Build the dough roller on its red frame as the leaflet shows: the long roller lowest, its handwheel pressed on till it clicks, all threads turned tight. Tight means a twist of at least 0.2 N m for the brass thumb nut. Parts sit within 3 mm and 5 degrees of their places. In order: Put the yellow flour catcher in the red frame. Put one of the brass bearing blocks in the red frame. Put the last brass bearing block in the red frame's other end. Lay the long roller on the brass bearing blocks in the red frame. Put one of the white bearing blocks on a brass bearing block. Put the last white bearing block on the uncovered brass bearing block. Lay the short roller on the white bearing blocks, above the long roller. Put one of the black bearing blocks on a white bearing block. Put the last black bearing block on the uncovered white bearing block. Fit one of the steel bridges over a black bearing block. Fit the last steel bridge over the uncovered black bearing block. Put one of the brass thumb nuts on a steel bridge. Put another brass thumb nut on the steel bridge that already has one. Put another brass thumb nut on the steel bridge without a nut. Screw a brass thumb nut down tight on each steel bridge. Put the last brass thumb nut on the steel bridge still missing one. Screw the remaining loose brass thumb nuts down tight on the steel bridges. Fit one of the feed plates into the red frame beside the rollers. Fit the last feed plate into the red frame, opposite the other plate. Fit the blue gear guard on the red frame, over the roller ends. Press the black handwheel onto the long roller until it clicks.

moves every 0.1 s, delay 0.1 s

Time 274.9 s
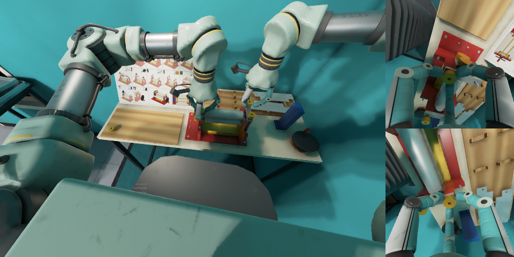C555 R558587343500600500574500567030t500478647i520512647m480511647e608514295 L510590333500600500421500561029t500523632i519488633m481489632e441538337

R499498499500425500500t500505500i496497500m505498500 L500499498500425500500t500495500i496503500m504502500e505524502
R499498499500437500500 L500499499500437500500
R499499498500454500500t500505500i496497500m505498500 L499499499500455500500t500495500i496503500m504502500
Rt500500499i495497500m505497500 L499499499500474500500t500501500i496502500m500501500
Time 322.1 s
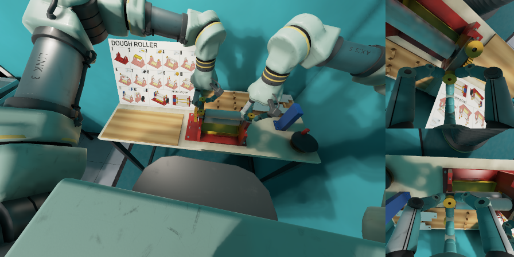C555 R556588327500600500417500556024t500480647i517509646m483510647e617535294 L512591348500600500448500415023t500520632i517491632m483491632e445516332

R499499499500432500500 L499499499500432500500
R499498499500423500500 L499499499500423500500
R499498499500420500500 L499499499500420500500i501500500m499499500
R499498499500419500500 L499498499501419500500t500500501i501499501
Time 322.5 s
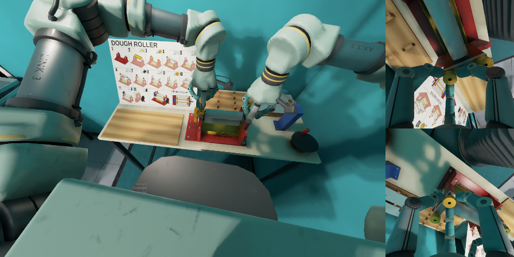C555 R556588327500600500400500496029t500477647i519511647m481511647e617532293 L512591348500600500507500400027t500522631i518490631m481490632e445517332

R499499499500419500500 L499498499501419500500i501499501
R499499499500419500500i501501500 L499498499501418500500t500501501i501499501
R499499499501419500500 L499499498500418500500
R499498499500419500500 L499499498500418500500
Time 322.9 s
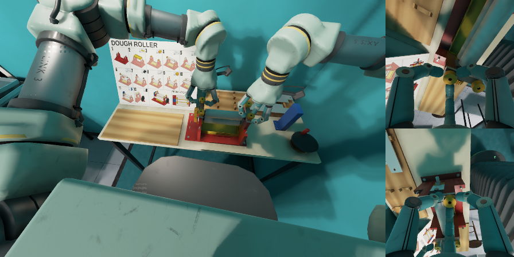C555 R556588327500600500438500421029t500477647i519511647m480511647e616527292 L512591348500600500581500441029t500523632i519489632m481489632e445518333

R499498499500418500500 L500499499500419500500
R500499498500418500500 L499499499501419500500
R500499499500418500500 L499499499501419500500
R500499498500419500500 L499499499501418500500
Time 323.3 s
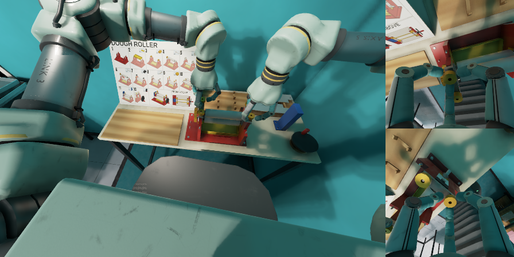C555 R555588327500600500521500402030t500477647i520512647m480511647e616523292 L512591348500600500597500524029t500523632i519489632m481489632e444520333

R499498499501419500500 L500499499500418500500
R499498499500419500500 L500499499500418500500
R499499499500418500500 L500499499500419500500
R499499499500418500500 L499499498500419500500e499515504
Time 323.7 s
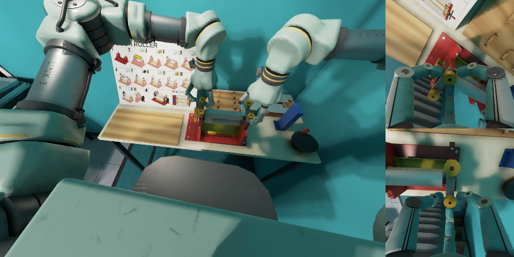C555 R556588327500600500588500453030t500477647i520512647m480511647e615520291 L512591349500600500544500590029t500523632i519489632m481489632e444523334

R499499499500418500500 L499499499501419500500
R499498499500419500500 L499499499501418500500
R499498499500419500500 L499499499501418500500
R500499499500419500500 L499499499500418500500
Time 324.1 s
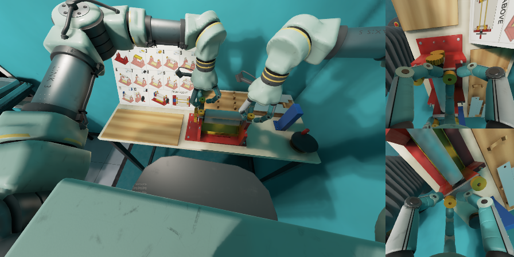C555 R555588327500600500593500538030t500477647i520512647m480511647e615517291 L512591348500600500459500591029t500523632i520489632m481489632e443527335

R500499499500418500500 L499499499500419500500
R500499499500418500500 L499499499500419500500
R499499499500424500500t500506500i496497500m505497500 L499499499500424500500t500495500i496502500m504502500
R499498499500436500500 L500499499501435500500
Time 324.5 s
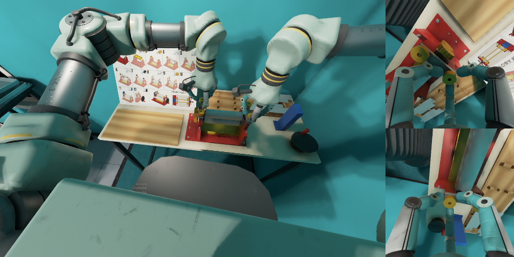C555 R556588327500600500531500595030t500477647i520512647m480511647e614515290 L512591348500600500404500527029t500523632i520489632m481489632e443531336

R499499499500453500500t500506500i496497500m505497500 L500498499501452500500t500495500i496502500
R499498499500472500500t500501499i495498500m501500499 L499499498500472500500t500499500i499500500m504502500
Ri497499500 Li498501498m502501499
R499499499500495500500t500507497i494497497m510495496 Lt500497497i493503495m505503496
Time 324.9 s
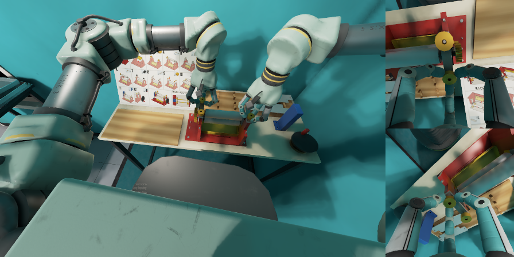C555 R556588327500600500472500596022t500481648i516509647m483509648e614514290 L512591349499600500405500468022t500519633i517491633m484490633e443534336

Rt500513495i490493494m516492493 L500499499t500495497i491504495m507505495
Ri490493494m515492493 Li492504496
R499498499500501500500i490494494 L500498499501501500500
R499498499500511500500m513491493e497498501 L499498499500511500500
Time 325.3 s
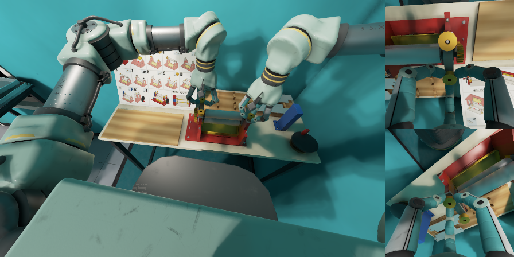C555 R556588327500600500468500595020t500483647i515508647m484509647e613514290 L512592348500600500406499465020t500519632i516492632m485491632e443535336

R499498500500524500500 L499498499500524500500t500495497
R499498499500544500500 L499498499500544500500
R499498499500561500500 L499498499500561499500i493504495m508503495
R499499499500573500500 L499498499500573499500i493505495
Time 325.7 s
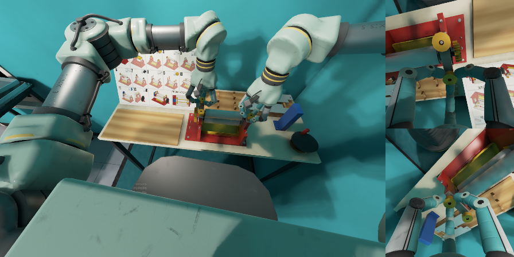C555 R555588327500600500487500599020t500483647i516508646m484510647e613513290 L512591348499600500401499484020t500518632i515491632m484492632e443533336

R499499499500579500500 L499498499500578500500t500495497m509503495
R499498499500581500500t500512495i487495493m514488492 L499498499500580500500t500494496i491506494m510503494
R499498499500581500500t500513494i485494492m515487491 L499498499500581500500i491507494m510504494
R499498499500581500500t500514493i483493491m517486489 L499498499500581500500
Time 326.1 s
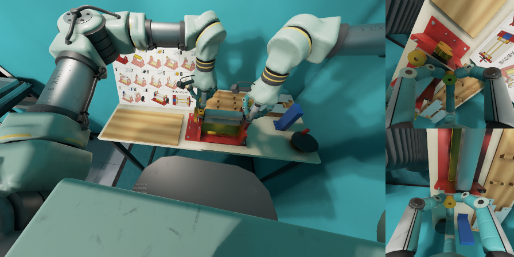C556 R555588327500600500562500578019t500483647i516508646m485510647e614515290 L512591348500600500419500559020t500518631i515491632m484492632e443529335

R500499499500581499500 L499498499500581500500t500494497
R499498498500581499500 L499498499500581500500
R499498498500581499500m517486490 L499498499500581500500
R499498498500581500500 L499498499500581500500
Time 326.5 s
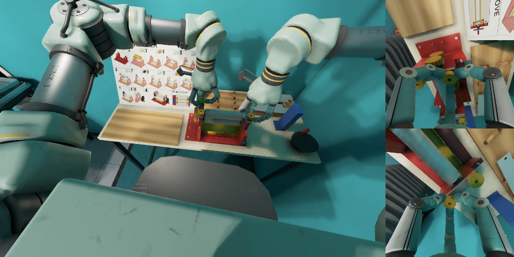C556 R555588327500600500600500503019t500483647i515508646m484509647e614518291 L512591348500600500493500600019t500518631i515491632m484492632e443525334

R499498498501581500500 L499498499500581500500
R499499498501581500500 L499498499500581500500
R499499498500581500500 L499498499500581500500
R499499498500582500500 L499498499500581499500
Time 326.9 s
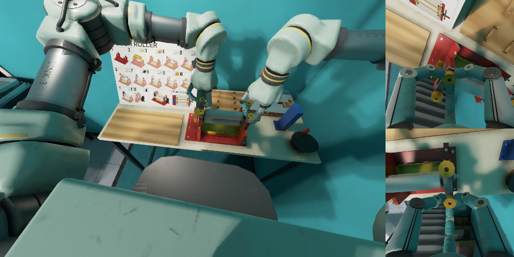C556 R556588327500600500567500426019t500483647i515508646m485509647e615521291 L512591348499600500572500570019t500518631i515491632m484492632e444522334

R498498498500582500500 L499498499500582500500
R498498498500581500500e500509503 L499498499499582500500m511503494
R498499498500581500500 L499498499500582500500
R498498498500581500500i483494491m516486489 L499498499499581500500
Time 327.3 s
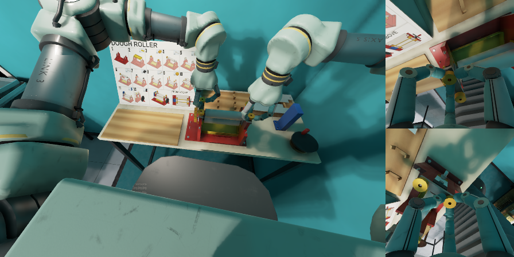C556 R556588327500600500486500401019t500483647i515508646m485509647e616525292 L512592348500600500599500490019t500518631i515491632m484492632e444519333

R498499499500581500500 L499498499500581500500
R498499499500581500500 L499498500500581500500
R498499499500581500500 L499498499500581500500
R498498499500581500500 L499498499500581500500
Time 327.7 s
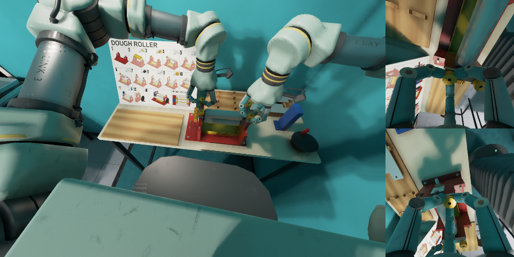C555 R556588327500600500415500447019t500483647i515508646m485509647e617528292 L512591348500600500556500417019t500518631i515491632m485492632e445518332

R498498499500580500500 L499499499500580500500i492508494
R498499500500570500500 L499499499500570500500
R499499500500557500500t500512495i487495493m513489492 L500498499499557500500t500495497i493506495m508502495
R499498500500539500500t500504499i495498498m505495498 L500498499499539500500t500498499i497502498m503501498
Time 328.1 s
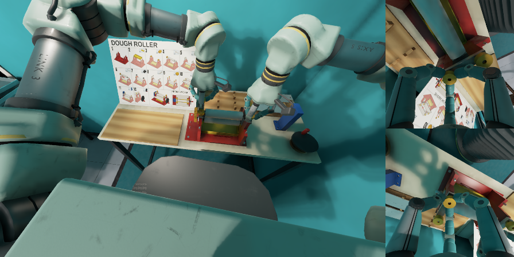C555 R556588327500600500404500528019t500483647i515508646m484508647e617533293 L512591348500600501475501403019t500518632i516492632m485492632e445516332

Rt500499500i501500500m499500500 L500498499500522500500t500501500i500499500m499500500
R499499499500500500500t500498500i502501500m498501500 L500499499500501500500t500502500i501499500m498499500
R499499499500480500500t500498499i502502499m497501499 L499499499500480500500t500503500i502499500m498498500
R499499499500457500500t500497499i503503499m497502499 L499499499500457500500i502499500m498498500
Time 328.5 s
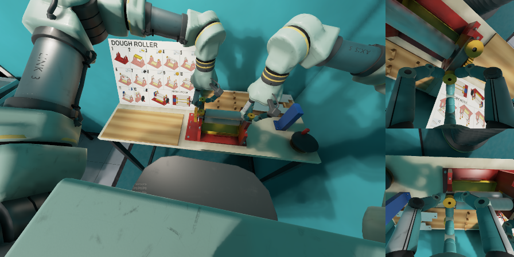C555 R556588327500600500418500558023t500480647i517508646m483509647e617535294 L512591348500600500445500416023t500520632i517490633m483492632e445516332

R499499499500439500500i502502500m497502500 L499499499500439500500i502499500
R499499499500427500500t500498500 L499499499500427500500t500501500i502499500
R499498499500421500500 L499499498500421500500m499499500
R499498499500419500500 L499499498500419500500
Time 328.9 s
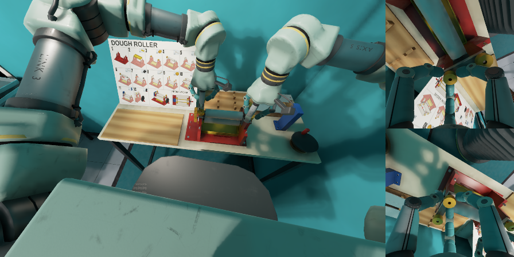C555 R556588327500600500400500507030t500477647i520511646m480511647e617532293 L512591348500600500496500400027t500522632i519489632m481490632e445517332

R499498499500419500500 L499499498500419500500
R499499499500419500500i500501501 L499499499500419500500
R499499499500419500500m501500500 L499499499500419500500
R499499499500419500500 L499499499500418500500
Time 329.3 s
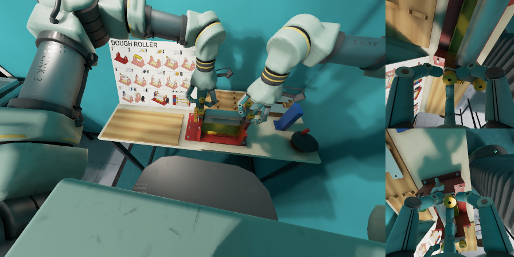C555 R556588327500600500430500429030t500477647i520511646m480511647e616527293 L512591348500600500573500432029t500522632i520489633m480489632e445518333

R500498499500418500500 L499499499500418500500
R500499498500418500500 L499498499501418500500
R500498499500418500500 L499498499501419500500
R499499498500419500500 L499498499500419500500
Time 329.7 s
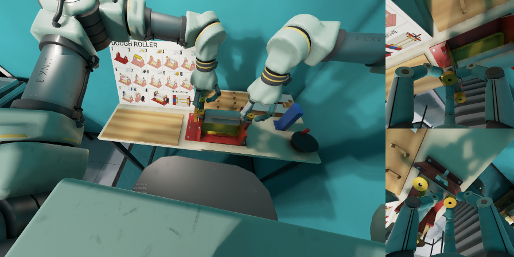C555 R556588327500600500510500400030t500477647i520512647m480511647e616523292 L512591348500600500599500513029t500522632i520489633m480489632e444520333

R499498499500419500500 L500499499500419500500
R499499499500419500500 L500499499500418500500t500501501
R499499499500418500500 L499499499500418500500
R499499499500418500500 L499499499500418500500
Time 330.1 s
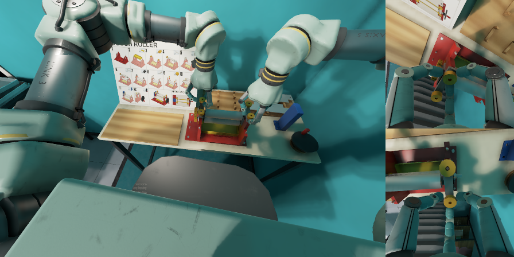C555 R556588327500600500582500443030t500477647i520512647m480511647e615520291 L512591348500600500554500584029t500523632i520489633m481489632e444522334

R499498499500418500500 L499499498500419500500e499516504
R499498499500419500500 L499499499500419500500
R500498499500419500500 L500499499500419500500
R500499499500419500500 L499499499500418500500
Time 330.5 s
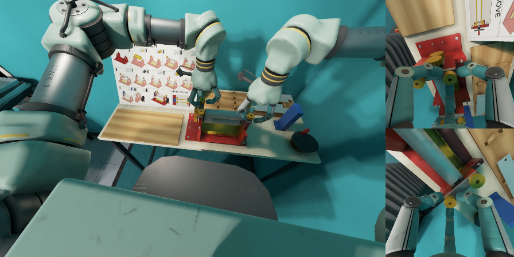C555 R555588327500600500596500527030t500477647i520512647m480511647e614517291 L512591348500600500470500595030t500523633i520489633m481489632e443526335

R500499499500418500500 L500499499500418500500
R499499499500418500500 L499499499500418500500
R499499499500420500500t500504500i497498500m503498500 L499499499500420500500t500496499i497501500m502501500
R499499499500430500500t500505500i495497500m505497500e496492500 L499499499500430500500t500494499i496502500m504502500
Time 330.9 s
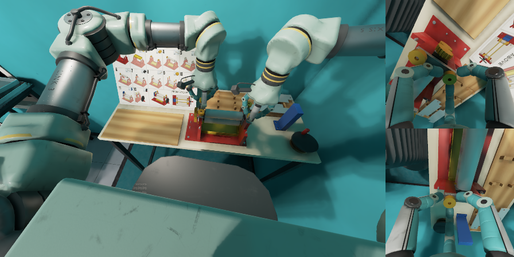C555 R556588327500600500541500591030t500477647i520512647m480511647e614515290 L512591348500600500407500538029t500523633i520489632m481489632e443530336

R499499499500443500500t500505500m505497500 L499499499500443500500t500495500i496502500
R499498499500463500500t500505500i495497500m501500500 L500498499501463500500t500496500i496502500m504502500
R499498499500480500500t500503499i496497498m504498498 L499499498500480500500t500501500i499500500m500500501
R500499499t500508496i491494495m512494494 Lt500499498i496502497m503502498
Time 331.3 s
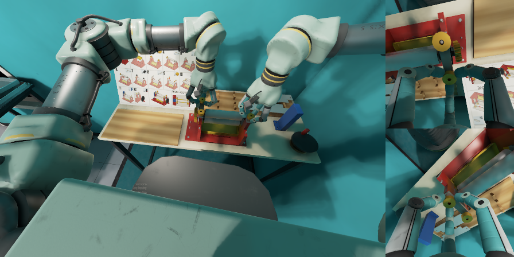C555 R556588327500600500475500597022t500481647i516510647m483509648e613513290 L512592348500600500404500472022t500518633i517490633m484490633e443534336

Rt500512493i486491491m518490490 Lt500495496i491505494m507505494
Rt500513493i485491491m519490490 L500499499500499500500t500492495i489506492m511506492
Ri485493491m518490490 Lt500493496i490505493
Rm517490490 Li490505494m509505495
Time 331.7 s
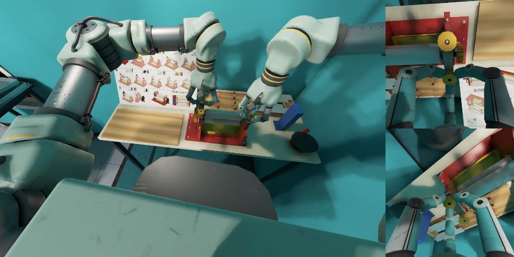C555 R556588327500600500469500595019t500482646i515507646m484509647e613513290 L512592348500600500406500465020t500518632i516491632m484491631e443535336

hold
hold
Lm509505494
L500497499
hold
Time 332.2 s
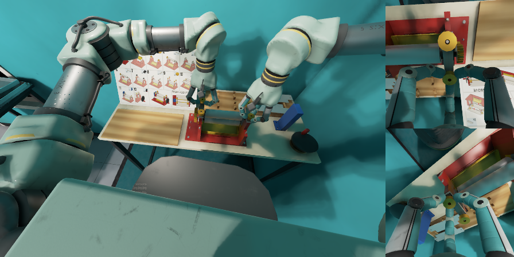C555 R556588327500600500469500595019t500482646i515507646m484509647e613513290 L512592348500600500406500465020t500518632i516491632m485492632e443535336

hold
R499498499500511500500 L500497498500512500500
R499498499500525500500i484494492 L500497498500526500500
R500498499500546500500 L500498498500547500500
R500498499500563500500 L500498499500563500500t500495497i493505495m508503495
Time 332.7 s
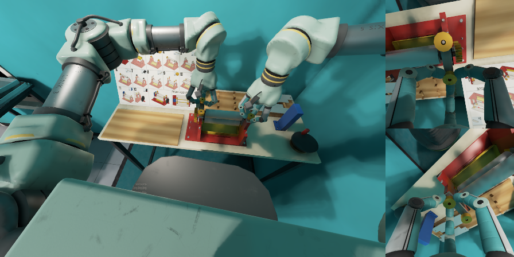C556 R555588327500600500482500598019t500482646i515507646m484509647e613513289 L512592348500600500402500479019t500518632i515491632m484492632e443534336

R500498499500574500500i484495492m516489490 L500498499500574500500t500496498i495504497m507502497
R499498499500579500500 L500498499500579500500t500495497i494505495m508502495
R500498499500580500500 L500498499500581500500i492506495m509503495
R500498498500581500500 L500498499500581500500t500493496i491506494m510504494
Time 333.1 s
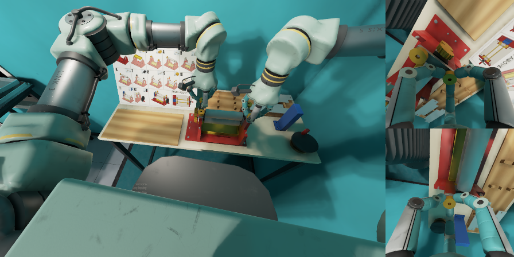C556 R556588327500600500555500583019t500483646i515508646m484509647e614515290 L512592348500600500415500552020t500518632i516491632m484492632e443530336

R499498498500581500500 L500498499500581500500
R499498498500581500500 L500498499500581500500
R499498498500581500500 L499498498500581500500t500494496
R499498498500581500500 L499498499500582500500
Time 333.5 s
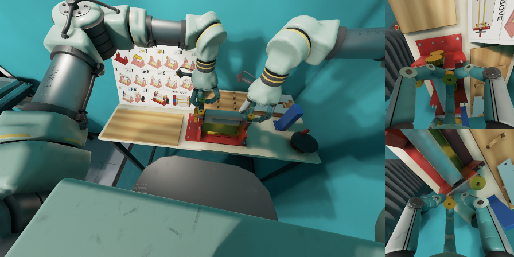C556 R556588327500600500599500512019t500483646i515508646m484509647e615518290 L512592348500600500485500599019t500518632i516491632m485492632e444526335

R499498498500581500500i483495492m516488491 L499498499500582500500
R499498498500581500500 L499497499500581500500
R499498498500581500500e501508502 L499498499500581500500
R498498498500581500500 L499498499500581500500
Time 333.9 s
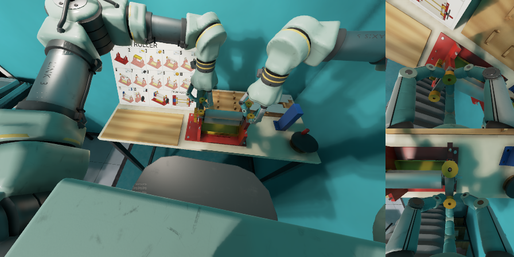C556 R556588327500600500573500432019t500483646i515508646m484509647e615521291 L512592348499600500566500575019t500518631i516491632m485492632e444523334

R498498498500581500500m516487490 L499498499500581500500
R498498498500581500500 L499498499500581500500
R498498498500581500500 L500498499499581500500
R498498498500581500500 L500498499499582500500
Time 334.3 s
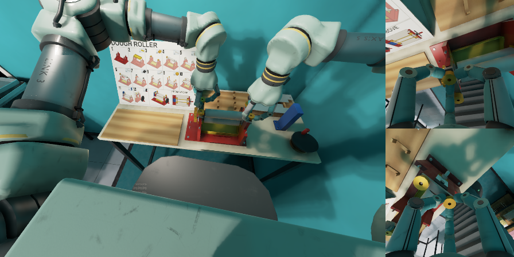C556 R556588327500600500495500400019t500483646i515509646m484509647e616523291 L512592348500600500600500498019t500518631i516491632m485492632e444520333

R497498499500580500500 L500498499499582500500
R497498499500580500500 L500498499500582499500
R498498499500580500500 L500498499500581499500
R498498499500581500500 L500498499500581500500
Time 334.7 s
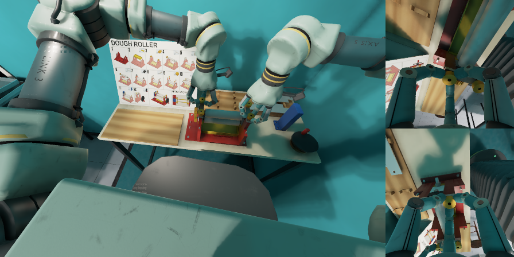C555 R556588327500600500421500439019t500483646i515508646m484508647e617527292 L512592348500600500562500422019t500518631i515491632m484492632e445518333

R498498500501581500500 L500498499500581500500t500495497i491507493
R498498500501579500500 L500498499500579500500
R498498500501569500500 L500498499500569500500
R499498500500555500500t500509496i488497494m513492493 L500498499500556500500t500496497i494505495m508502495
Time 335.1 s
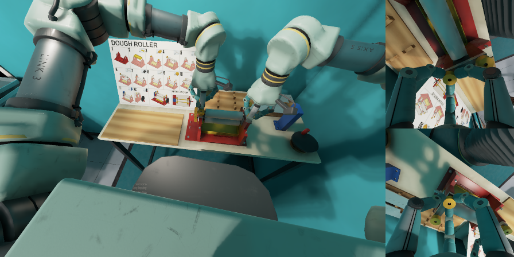C555 R556588327500600500402500520019t500482646i514508646m484508647e617532293 L512592348500600500482500402019t500518632i515491632m484492632e445517332

R499498500500537500500t500503499i496499498m505497498 L500498499500538500500t500498499i498502498m503501498
Rt500499500i501500500m499500500 L500498499500520500500t500501500i500499500m499500500
R499498500500498500500t500498500i501501500m498501500 L500498499500498500500t500502500i501499500m498499500
R499499499500478500500t500497500i502502500m497501500 L500498499500478500500t500503500i503498500m498498500
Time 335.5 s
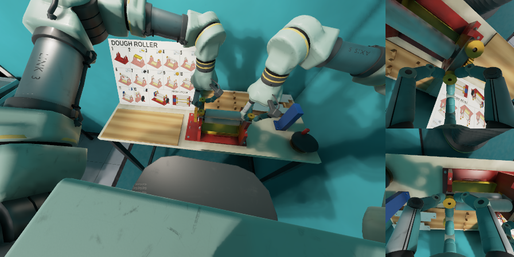C555 R556588327500600500418500557023t500481647i516508647m483509647e617535294 L512592348500600500444500417022t500520632i516491632m482492632e445516332

R499499499500455500500m497501500 L499498499500455500500m498498500
R499499499500438500500i501502500 L499499498500438500500
R499499499500426500500i501501500 L499499498500426500500
R499498499500421500500i502501500 L499499498500421500500i501500500m500499500
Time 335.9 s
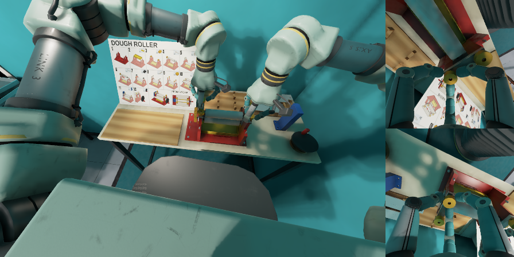C555 R555588327500600500401500514028t500478647i518510647m480510647e617533294 L512591348500600500486500401028t500522632i519489632m480490632e445516332

R499498499500419500500t500499500m500501500 L499499499500419500500t500501500m500499500
R499498499500419500500 L499499499500418500500m500499500
R500499499500419500500e497484498 L499499499500418500500i501499500
R500499499501418500500 L499499499500419500500
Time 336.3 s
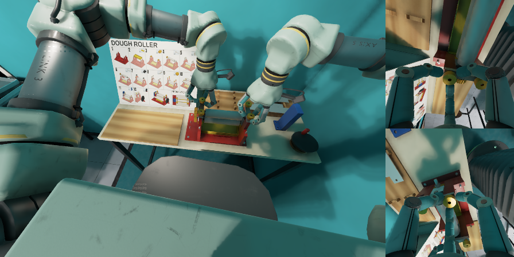C555 R555588327500600500425500434030t500477647i520511647m480511647e617528293 L512591348500600500567500425029t500523632i519489632m480489632e445518333

R499499499501418500500 L499499499500419500500
R499498498500418500500 L499499499501419500500
R499498499500419500500 L499499499501418500500
R499498499500419500500 L499499499501418500500
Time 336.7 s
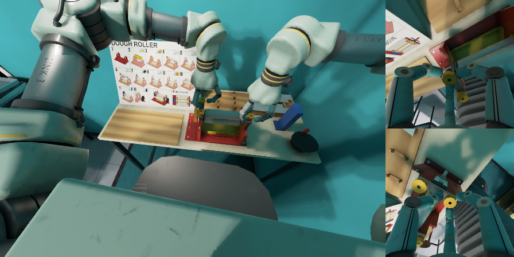C555 R556588327500600500502500400030t500477647i520511647m480511647e616524292 L512592348500600500600500503030t500523632i520488632m480489632e445520333

R499499499500419500500 L499499499500418500500
R499499499500418500500 L499499499500419500500
R500499498500418500500 L499499498500419500500
R500498499500418500500 L499499499501419500500
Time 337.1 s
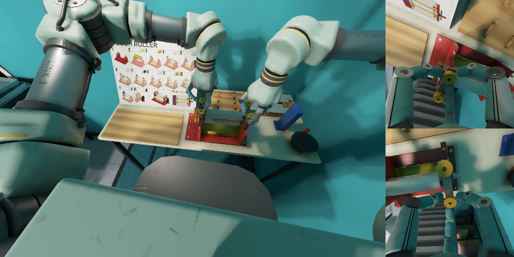C555 R555588327500600500578500437030t500477647i520511647m480511647e615520291 L512592348500600500562501579030t500523632i520488632m481489632e444522334

R500498499500419500500 L500498499501418500500
R499499499500419500500 L500499499501418500500
R499499499500419500500 L500499499500418500500
R499499499500419500500 L499499499500419500500
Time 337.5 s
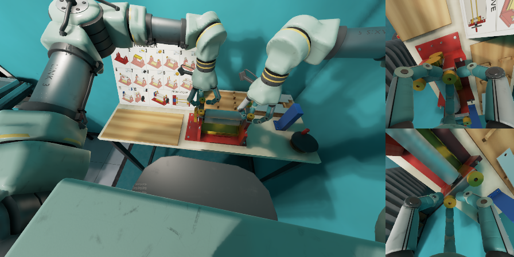C555 R556588327500600500598500520030t500477647i520511647m480511647e615518291 L512592348500600500479500598030t500523632i520488632m480489632e444525335

R499499499500418500500 L499499499500419499500
R499498499500418500500 L499499499500419500500
R499498499500418500500 L499498498500419500500
R499498499500421500500t500504500i496498500m505498500 L499499498500420500500t500496500i497502500m503502500e500517503
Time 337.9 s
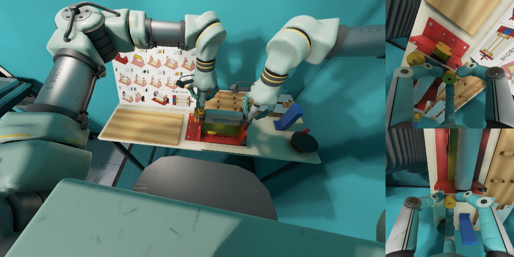C555 R556588327500600500548500588030t500477647i520511647m480511647e614515290 L512592348500600500412500547030t500523632i520489632m480489632e443528335

R500499499500431500500t500505500m506497500 L500498498501430500500t500495500i496502500m504502500
R500499499500445500500t500505500i496498500 L499499499501444500500i496502500m504502500
R499499499500464500500t500505500i495497500m501500499 L499499499500465500500t500501500i496502500m502501500
Rt500503498i496497498m506497497 L500499499500482500500t500502500i496502500m499500500
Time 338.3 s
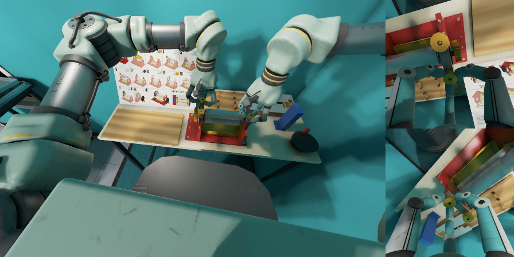C555 R556588327500600500478500597023t500481647i517510647m483509648e613514290 L512591348500600500403500476023t500519632i516490632m483490633e443532336

Rt500508495i490494494m513493493 L500499498500493500500t500499499i498501498m503502498
Rt500511494i487492492m517491491 Lt500495498i495503496m507504496
L499499499
Rt500511495 Lt500495498i494503497m507504496
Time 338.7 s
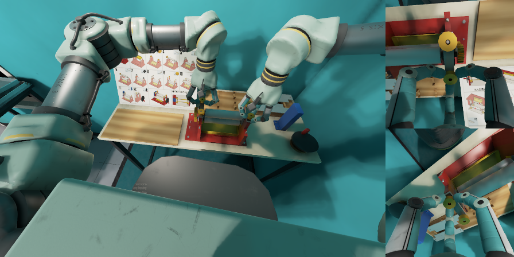C555 R555588327500600500467500594020t500482646i515508646m484509647e613513290 L512591348500600500406500466021t500520632i515492632m484491632e443533336

R500498499500506500500i487494493 L499499499500507500500t500495497i493503496
R500498499500518500500t500512495m516491492e499499501 L499499499500518500500m507504495
R500498499500536500500i486493492m516490491 L499499499500536500500m508504495
R499498499500555500500 L500498499500555500500
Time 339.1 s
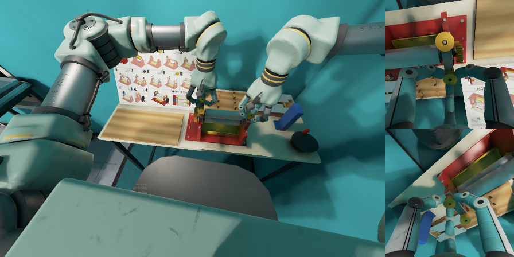C555 R556588327500600500476500597019t500482646i515507646m485510647e613513290 L512591348500600500403500475020t500519632i515491632m484491632e443533336

R499498499500569500500i485494492 L500498499500569500500i493504496
R499498499500577500500 L500498499500577500500
R499498499500580500500 L500498499500580500500t500494497i492505495m510504495
R499498499501581500500 L499499499500581500500i491506494m510505494
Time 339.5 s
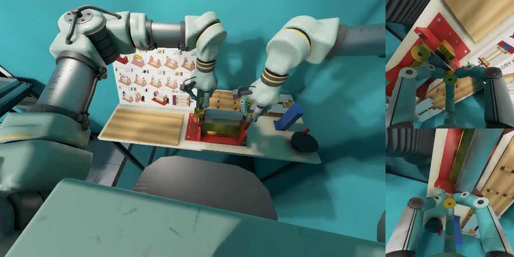C555 R556588327500600500545500589019t500483646i515507646m485510647e614514290 L512592348500600500410500544020t500519632i515491632m484491632e443530336

R499498498501581500500i484494492m516488491 L499498499500581500500t500493496
R499498498501581500500 L499499499500581500500m510504494
R499498498500581500500 L499499499500581500500
R499498498500581500500 L499498499500581500500
